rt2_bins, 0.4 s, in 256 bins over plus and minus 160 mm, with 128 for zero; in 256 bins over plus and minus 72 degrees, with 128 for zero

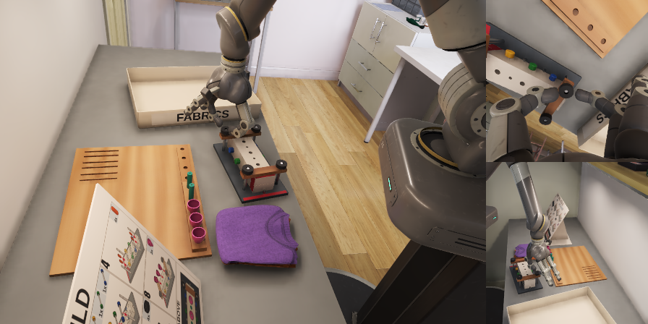R 523 -172 86, 0 0 -100, 89 -45 0, 27, tips 0 -26 158, 30 117 163, 0 24 161, -30 116 164. Camera 367 574 588, 10 -77 -62, -96 -23 14

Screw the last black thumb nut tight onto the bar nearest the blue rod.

0 128 129 128 128 127 210 209 128 128 128 128 132 125 128 128 128 128 130 126
